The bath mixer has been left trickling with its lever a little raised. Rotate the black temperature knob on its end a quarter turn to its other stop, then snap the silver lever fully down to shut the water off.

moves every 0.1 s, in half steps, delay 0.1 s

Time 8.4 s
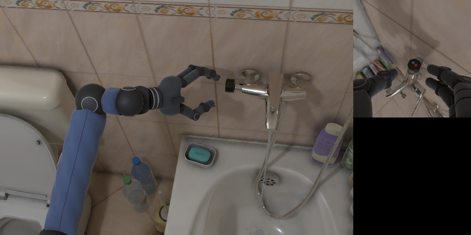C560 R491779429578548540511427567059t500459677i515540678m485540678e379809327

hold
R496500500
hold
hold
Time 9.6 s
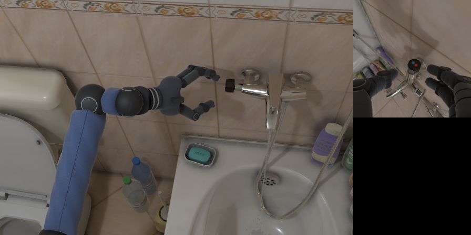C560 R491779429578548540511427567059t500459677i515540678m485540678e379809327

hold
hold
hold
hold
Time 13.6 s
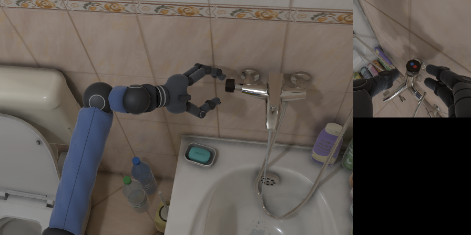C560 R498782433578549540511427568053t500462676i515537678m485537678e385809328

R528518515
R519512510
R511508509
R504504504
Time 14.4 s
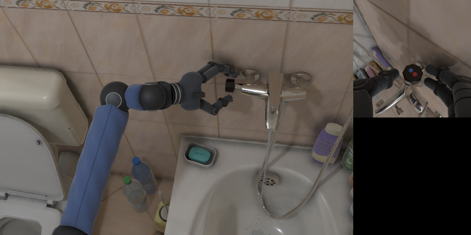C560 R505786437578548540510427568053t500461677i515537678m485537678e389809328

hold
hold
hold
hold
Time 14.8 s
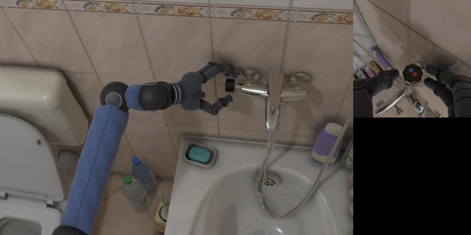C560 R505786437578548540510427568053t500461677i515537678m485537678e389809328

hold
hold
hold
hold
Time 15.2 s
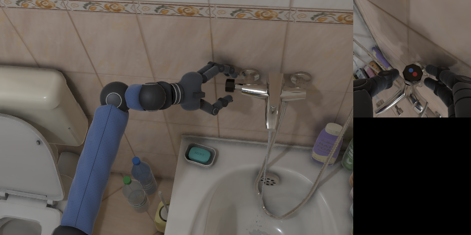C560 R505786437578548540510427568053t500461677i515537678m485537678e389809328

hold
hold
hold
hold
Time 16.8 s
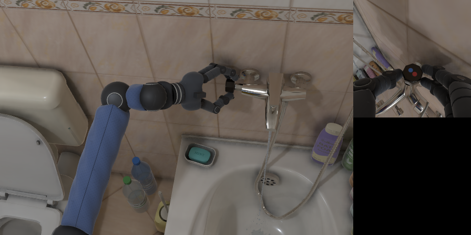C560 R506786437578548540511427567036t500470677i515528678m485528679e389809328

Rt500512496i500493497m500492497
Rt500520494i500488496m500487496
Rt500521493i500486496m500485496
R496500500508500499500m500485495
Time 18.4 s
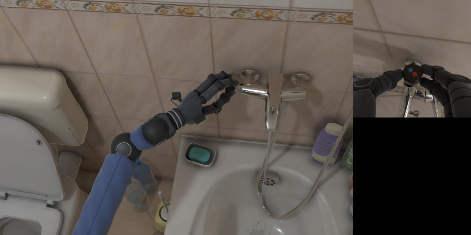C560 R505787437581504558502400505032t500471676i515526677m485527678e384829299

R500504500537500492500
R502502500535500492500
R502502500535500492500
R502504500535500492500
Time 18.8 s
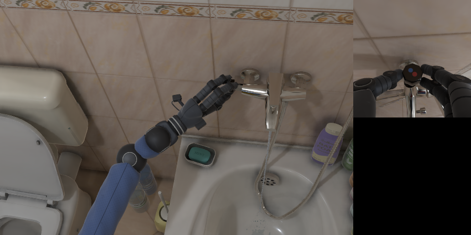C560 R505787437581485557497403478032t500471676i515526677m485526678e384831295

R502502500535502492500
R502502500535502492500
R502502502537502492500
R502502502535502492500
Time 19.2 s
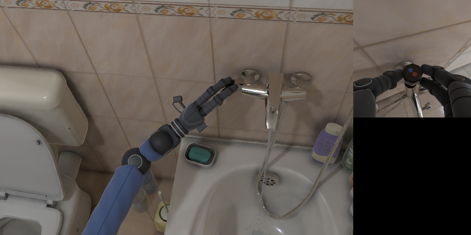C560 R505788437580466550493412453032t500471676i515526677m485526678e383830297

R502502502536502494500
R502502502536502494500
R502502502535502492500
R502500502529502493500
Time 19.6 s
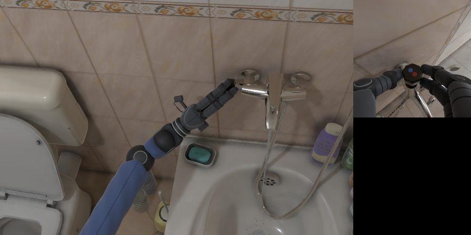C560 R505788437578451539490429431032t500471676i515526677m485526678e383826304

R502500500522502496500
hold
hold
hold
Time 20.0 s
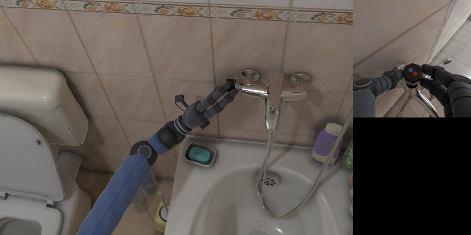C560 R505789437577445533488438423032t500472676i515527678m485527678e383824307

hold
hold
hold
hold
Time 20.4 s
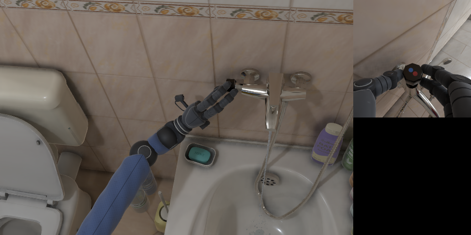C560 R505789437577445533488438423032t500472676i515527678m485527678e383824307

hold
hold
hold
R500496498
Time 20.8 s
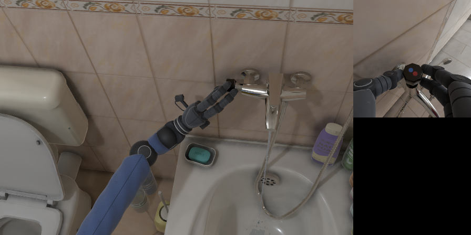C560 R505789437577445533488438423032t500472676i515527678m485527678e383824307

hold
hold
hold
hold
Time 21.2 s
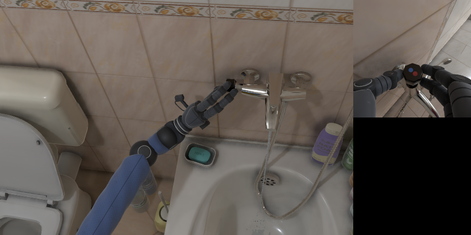C560 R505789437577445533488438423032t500472676i515527678m485527678e383824307

hold
hold
hold
hold
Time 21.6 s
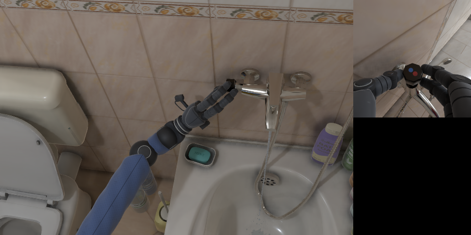C560 R505789437577445533488438423032t500472676i515527678m485527678e383824307

hold
hold
hold
hold
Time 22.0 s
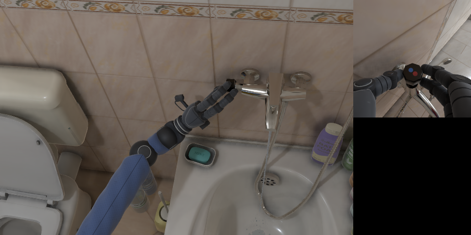C560 R505789437577445533488438423032t500472676i515527678m485527678e383824307

hold
hold
hold
hold
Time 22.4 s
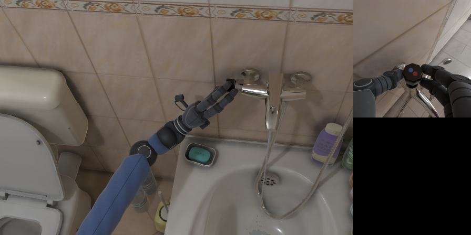C560 R505789437577445533488438423032t500472676i515527678m485527678e383824307

hold
hold
hold
hold
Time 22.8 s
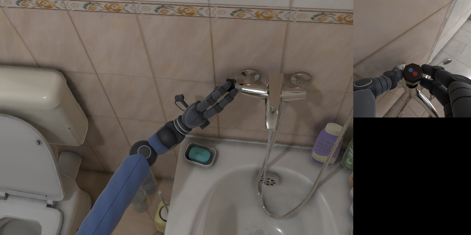C560 R505789437577445533488438423032t500472676i515527678m485527678e383824307

hold
hold
hold
hold
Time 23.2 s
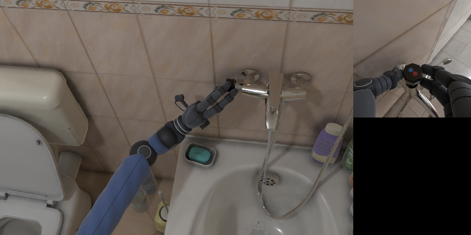C560 R505789437577445533488438423032t500472676i515527678m485527678e383824307

hold
hold
hold
hold
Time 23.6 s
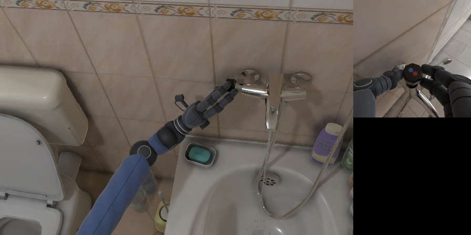C560 R505789437577445533488438423032t500472676i515527678m485527678e383824307

hold
hold
hold
hold
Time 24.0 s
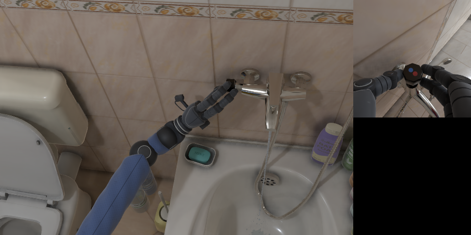C560 R505789437577445533488438423032t500472676i515527678m485527678e383824307

hold
hold
hold
hold
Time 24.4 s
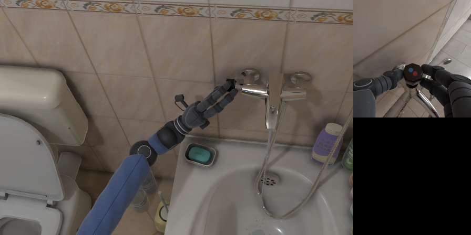C560 R505789437577445533488438423032t500472676i515527678m485527678e383824307

hold
hold
Rt500514496i500488497m500489497
Rt500505499i500496499m500496499
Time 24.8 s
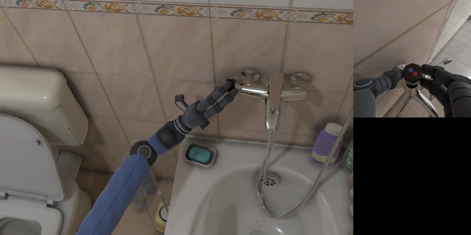C560 R505789437577445533488438423032t500472676i515527678m485527678e383824307

Rt500499500i500501500m500501500
Rt500498500i500502500m500502500
Rt500498500i500503500m500504500
Rt500497500i500505500m500505500
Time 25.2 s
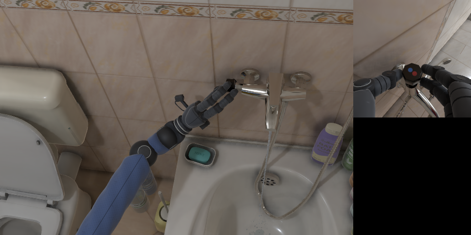C560 R505788437577445532488438422037t500468676i515528678m485528678e383824308

Rt500494500i500507500m500507500
Rt500494500
Rt500496500
Rt500499500
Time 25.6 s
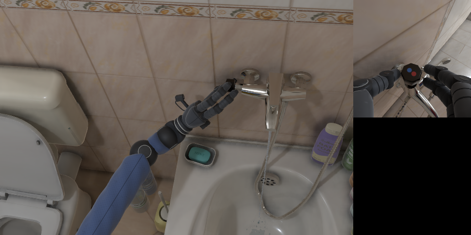C560 R506788437577444532487438422050t500462676i515535678m485535678e384824308

R496502500t500501500
R479510492498498500500
R462516482494498501500
R455504471482496502500e492538428
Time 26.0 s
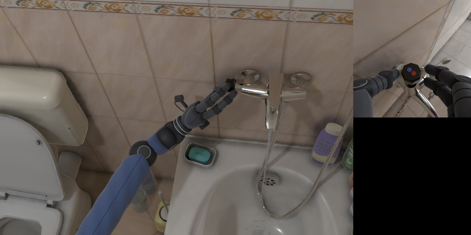C560 R503790435577445533488437423051t500462676i515536678m485536678e380826304

R454486465472492503500e506550403
R468476463468490503500e510544408
R483466472468490503500
R494460479466490504500
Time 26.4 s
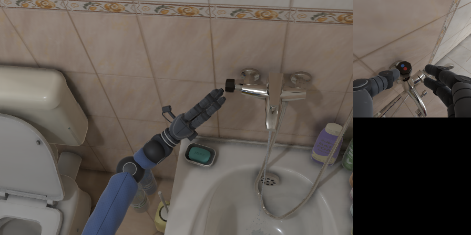C560 R495786428576456548494422437051t500463676i515536678m485536678e381835285

R502458482466490504500
R508456481468488503500
R512454483468488505500
R514456484466490506500
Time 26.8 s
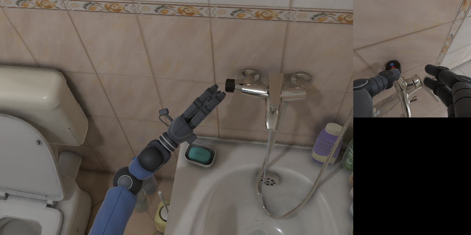C560 R496777424573473563501409459051t500463676i515536678m485536678e387838278

R519454486466490504500
R521454488466490504500
R525454487466490504500
R527456489466488506500
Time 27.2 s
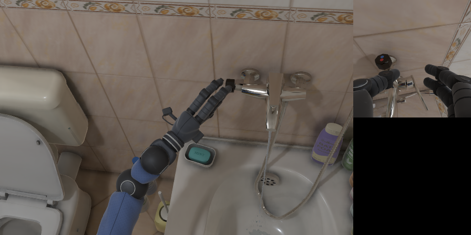C560 R500767421569493572506402484051t500463676i515536678m485536678e397838280

R529454491466488506500
R531454491466490506500
R533456490466490506500
R535456492466490506500
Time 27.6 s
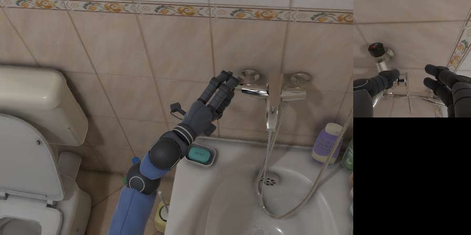C560 R507758418563514577510401510051t500463676i515536678m485536678e413833288

R540458494464490506500
R544458493464490506500
R544460493466490506500
R546462495466490506500
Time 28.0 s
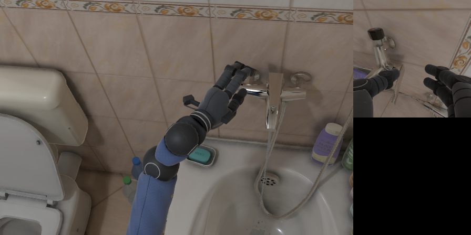C560 R517750415556536574512407535051t500463676i515536678m485536678e438822296

R548464497464488506500
R554468496464488506500
R554478498466490506500
R548496499474492505500
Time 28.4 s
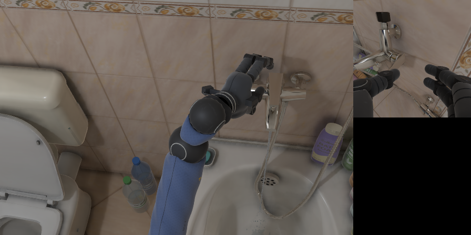C560 R529744414549556566511420559051t500463676i515536678m485536678e453808307

R534510500484494504500
R516508502492498501500
R502502502
hold
